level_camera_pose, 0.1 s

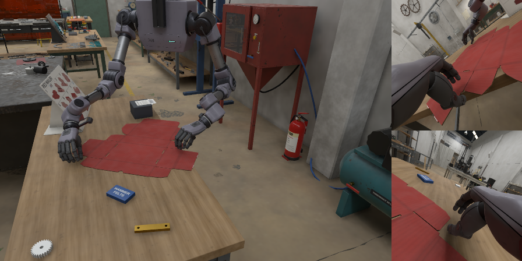R -502 643 994, 28 88 -38, 4 -40 -91, 37, tips 17 22 124, 23 74 126, 5 75 125, -13 75 122, -34 75 109. L -54 643 1105, -35 91 -22, 77 41 49, 40, tips 15 -19 124, 23 -74 126, 5 -75 125, -13 -74 122, -34 -75 109. Base. Camera 1447, 1 45 89, 100 -1 0
R374661498528588462504460409037t500500500i500500500m500500500r500500500l500500500 L486661526465591478577541549040t500500500i500500500m500500500r500500500l500500500 B500500500

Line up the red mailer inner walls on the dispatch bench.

R375662499528588462504459409043t497494501 L487661526465591478577541549041
